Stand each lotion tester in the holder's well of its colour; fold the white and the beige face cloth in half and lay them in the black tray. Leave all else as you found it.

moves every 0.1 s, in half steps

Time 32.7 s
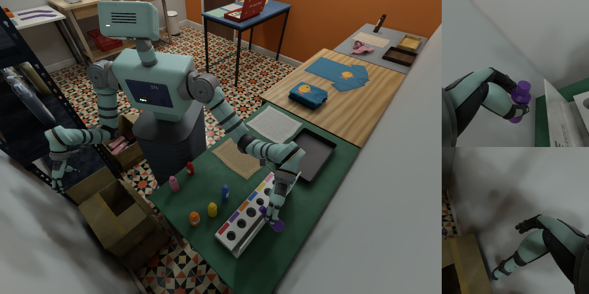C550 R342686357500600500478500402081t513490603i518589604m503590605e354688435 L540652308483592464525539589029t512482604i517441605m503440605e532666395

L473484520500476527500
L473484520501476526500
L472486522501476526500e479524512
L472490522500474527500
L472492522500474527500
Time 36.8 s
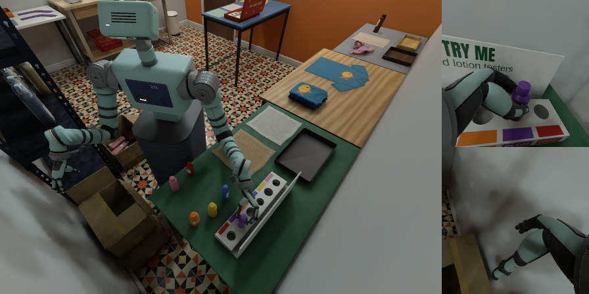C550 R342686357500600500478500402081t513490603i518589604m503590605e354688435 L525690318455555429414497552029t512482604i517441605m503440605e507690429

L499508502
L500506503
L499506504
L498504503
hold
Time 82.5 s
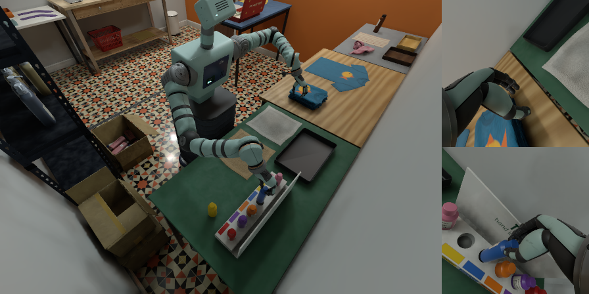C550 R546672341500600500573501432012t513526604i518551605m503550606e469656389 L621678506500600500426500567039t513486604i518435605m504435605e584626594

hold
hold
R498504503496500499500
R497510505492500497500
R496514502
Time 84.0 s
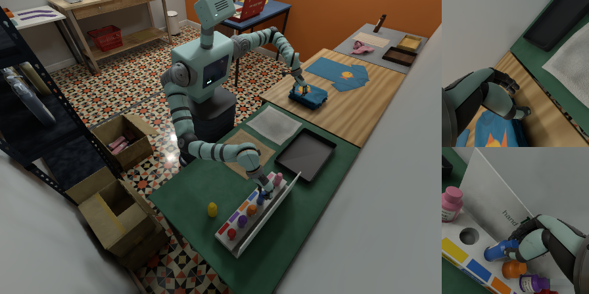C550 R546682341501600496573497432012t513525604i518550605m503550606e466661391 L621678506500600500426500567039t513486604i518435605m504435605e584626594

R497500500
Rt501512496i499492497m501494497
Rt500504499i500497499m500498499
Rt500499500i500501500m500501500
Rt500499500i500502500m500502500
Rt500499500i500502500m500502500
Rt500498500i500502500m500503500
Rt500495500i500506500m500507500
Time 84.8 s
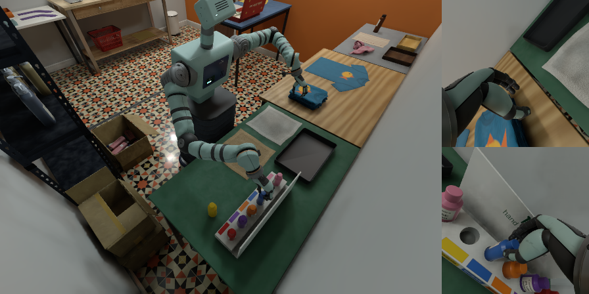C550 R546682341501600496573497432019t513522604i518554605m503553606e466661391 L621678506500600500426500567039t513486604i518435605m504435605e584627594

Rt500495500i500506500m500507500
Rt500497500
Rt499500500
R497496500t500499500i500502500m501502500
R497488500t500497500i500504500m501504500
R497476500t500498500i500502500m500502500
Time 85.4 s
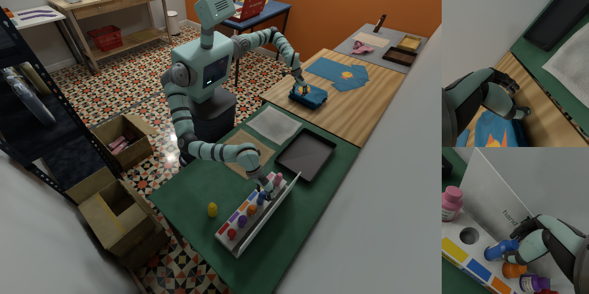C550 R546681341501600496573497432030t513518604i518561605m504561606e466661391 L621678506500600500426500567039t513486604i518435605m504435605e584626594

R490462500t500496500i500504500m500504500
R480454498
R449472493
R419498486502500501500
R407512482e433520501
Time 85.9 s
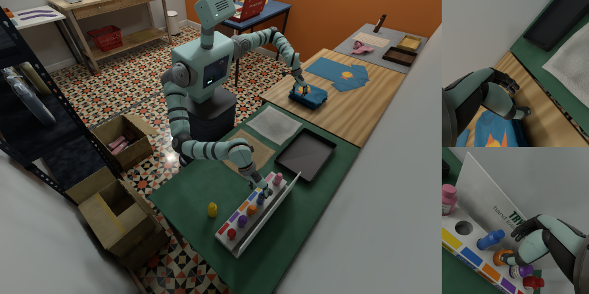C550 R536675339501600496573497432038t512514604i518564605m504565606e458660389 L621678506500600500426500567039t513486604i518435605m504435605e584626594

R404514483504500501500e432518505
R404514483
R406514484
R407514485502500501500
R410512485503500502500
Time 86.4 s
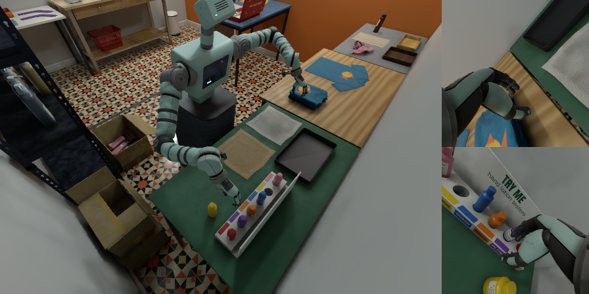C550 R510679334501600499573498432038t512514604i518564605m504565606e438664391 L621678506500600500426500567039t513486604i518435605m504435605e584627594

R422512486
R435510488
R454506492
R472502497502500501500
R487498501
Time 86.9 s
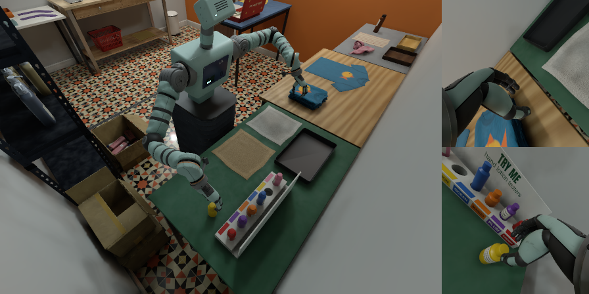C550 R495682331500600500573500432038t512514604i518564605m504565606e427663394 L621678506500600500426500567039t513486604i518435605m504435605e584627594

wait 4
R499498502
hold
hold
hold
R500504503
R500512503t500504500i500497500m500496500
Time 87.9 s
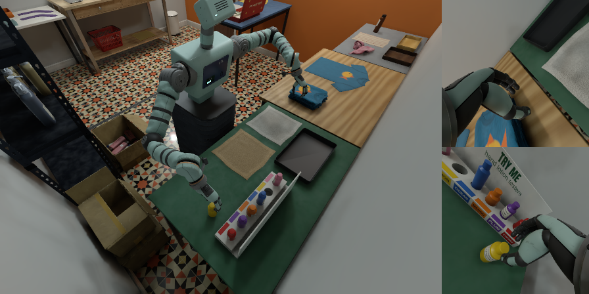C550 R494683332500600500573500432038t512514604i518564605m504565606e427664394 L621678506500600500426500567039t513486604i518435605m504435605e584627594

R499522502t500506500i500495500m500494500e509516509
R500528503i500495500m500494500
R500524503t500505500i500495500m500494500
R499514502t500504500i500495500m500494500
R499506502t500504500i500495500m500494500
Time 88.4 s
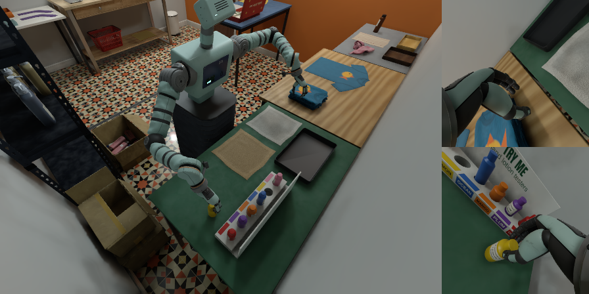C550 R495689332500600500573500432023t513521604i518557605m504556606e428667396 L621678506500600500426500567039t513486604i518435605m504435605e584627594

Rt500504500i500495500m500494499
Rt500499500i500495500m500499499
Ri500494500
Rt500507498i499497499m500497499
Rt501514497i499495498m500495499
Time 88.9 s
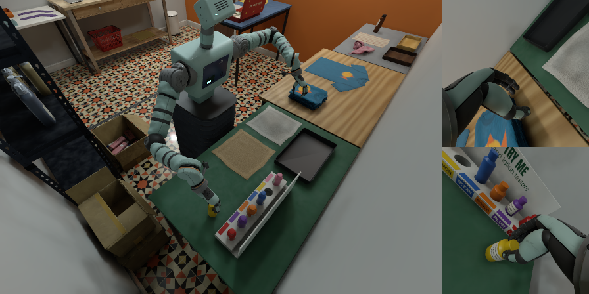C550 R495690332500600500573500432019t513521605i518552606m504553605e428667396 L621678506500600500426500567039t513486604i518435605m504435605e584627594

Rt501512497i499497498m500496499
R499496502t501511497i500494498m500495498
R499488502t501511497
R499476502i500493498
R503456507
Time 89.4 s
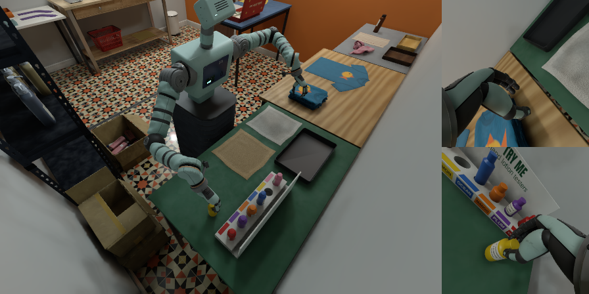C550 R495688332500600500573500432017t513524604i518553605m503553605e428666396 L621678506500600500426500567039t513486604i518435605m504435605e584627594

R511442515
R531450539t501513497i499492498m501494498
R552466562t501514496i499491497e516502494
R561480573t501516495i499490496m500493497e526510499
R564488573m500493497e531510498
